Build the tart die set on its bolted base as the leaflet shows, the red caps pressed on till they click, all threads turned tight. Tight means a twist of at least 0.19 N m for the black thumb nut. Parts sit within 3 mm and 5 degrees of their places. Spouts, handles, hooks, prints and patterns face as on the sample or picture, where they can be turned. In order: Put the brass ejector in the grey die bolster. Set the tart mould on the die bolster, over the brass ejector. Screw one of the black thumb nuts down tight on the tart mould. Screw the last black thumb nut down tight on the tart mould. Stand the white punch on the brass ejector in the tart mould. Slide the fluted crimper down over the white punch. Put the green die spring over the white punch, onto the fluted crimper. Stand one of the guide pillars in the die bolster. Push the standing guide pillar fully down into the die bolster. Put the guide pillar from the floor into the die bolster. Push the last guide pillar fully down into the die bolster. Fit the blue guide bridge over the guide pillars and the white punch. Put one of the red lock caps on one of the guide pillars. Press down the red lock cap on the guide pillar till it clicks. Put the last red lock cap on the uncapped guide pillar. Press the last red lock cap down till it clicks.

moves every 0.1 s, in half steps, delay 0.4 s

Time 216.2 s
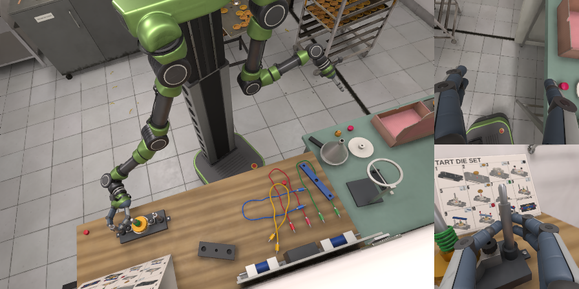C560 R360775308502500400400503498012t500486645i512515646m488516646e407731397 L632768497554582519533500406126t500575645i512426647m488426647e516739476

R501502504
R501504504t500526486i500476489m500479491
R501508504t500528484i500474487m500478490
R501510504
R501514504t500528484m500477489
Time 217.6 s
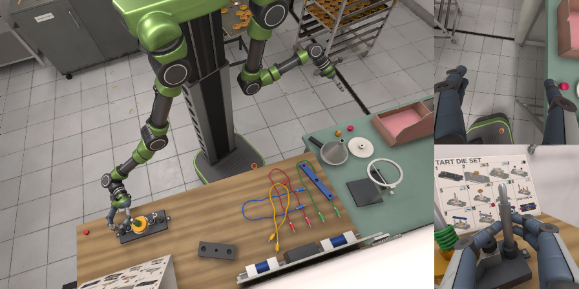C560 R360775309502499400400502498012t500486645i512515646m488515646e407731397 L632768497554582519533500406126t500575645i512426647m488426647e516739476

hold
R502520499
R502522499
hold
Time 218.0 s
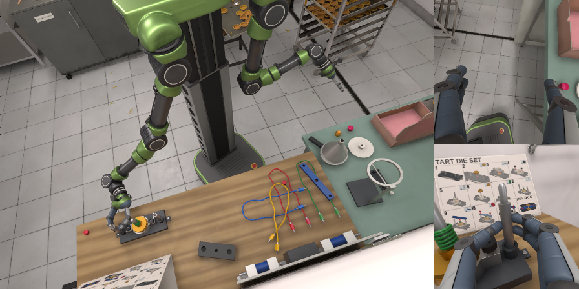C560 R360776308502499400400502498012t500486644i512515646m488515646e406730396 L632768498554582519533500406126t500575645i512426647m488426647e516739476

hold
hold
hold
R503512501
R503508501
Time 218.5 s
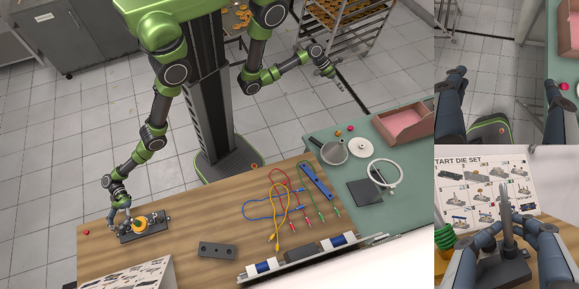C560 R360776308502499400400502498012t500486644i512515646m488515646e405730396 L632768498554582519533500406126t500575645i512426647m488426647e516739476

R503502501
R503498503
hold
hold
hold
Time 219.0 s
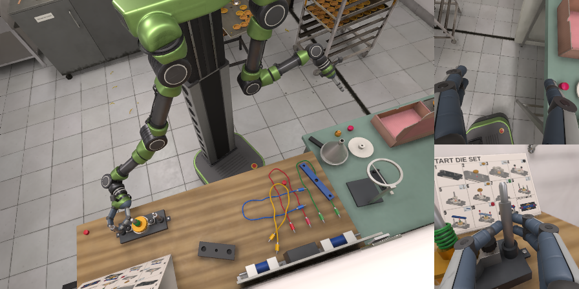C560 R360776308502500400400502498012t500486644i512515646m488516646e406730396 L632768497554582519533500406126t500575645i512426647m488426647e516739476

hold
R501498502t500515493i500487495m500488495
Rt500499500i500499500m500499500
R501496502t500498500i500501500m500501500
Rt500498500i500502500m500502500
R503494501t500497500i500503500m500503500
R503492501t500495500i500505500m500504500
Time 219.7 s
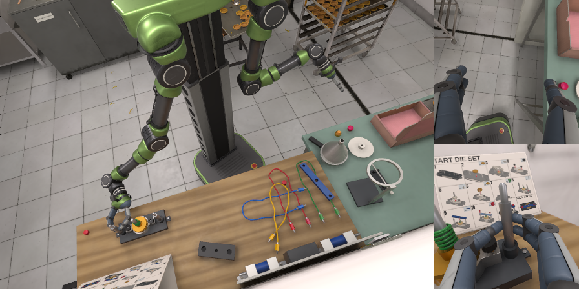C560 R360776308502501400400503498013t500486644i512516647m488516646e407731397 L631768497554582519533500406126t500575645i512426647m488426647e516739476

R501484502505500502500t500495501m500504500
R499472503512498504500t500496501m500502500
R499452503524498509500i500501500
R499434503531498510500
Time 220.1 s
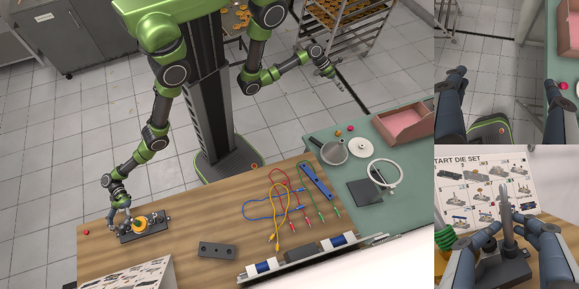C560 R360776308502501400400503498019t500483645i512519647m488519646e408731397 L631768497554582519533500406126t500575645i512426647m488426647e516739476

R499422504538500512500t500499500
R501418504539500514500
R503420501539498514500
R506426500539498514500
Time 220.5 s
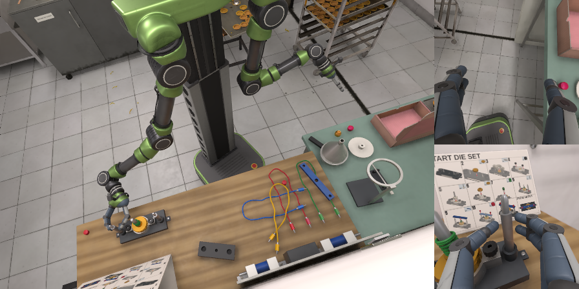C560 R360771308503510401400500497027t500478645i512522647m488522646e412733399 L631768497554582519533500406126t500575645i512426647m488426647e516739476

R518444498538498512500
R532464500534498512500
R534486499524498509500
R527498499515500506500
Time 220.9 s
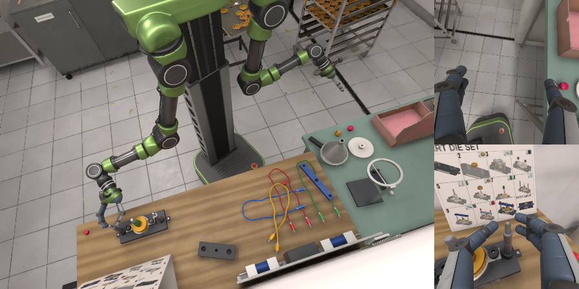C560 R360758309502532405400493496027t500477645i512522647m488522646e418736402 L631768497554582519533500406126t500575645i512426647m488426647e516739476

R515502501507500502500
hold
R501500502
hold
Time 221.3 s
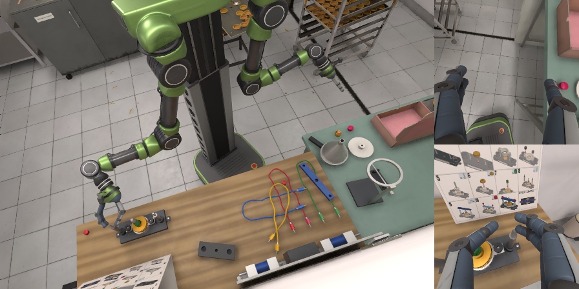C560 R364753308500549413401488494027t500477645i512522647m488522646e420736401 L631768497554582519533500406126t500575645i512426647m488426647e516739476

hold
hold
hold
R499500496
R497504492
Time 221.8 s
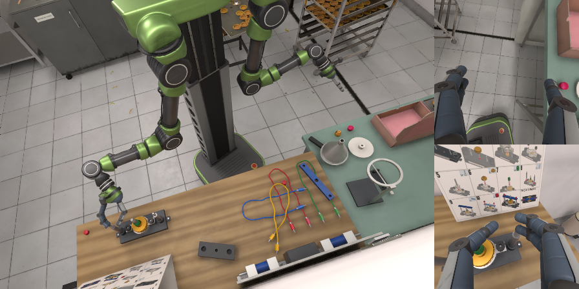C560 R366754308500551414401488493027t500477645i512522647m488522646e421737401 L631768497554582519533500406126t500575645i512426647m488426647e516739476

R497506492
R499508496
R502508499
R503510501
R503512501
R502514499
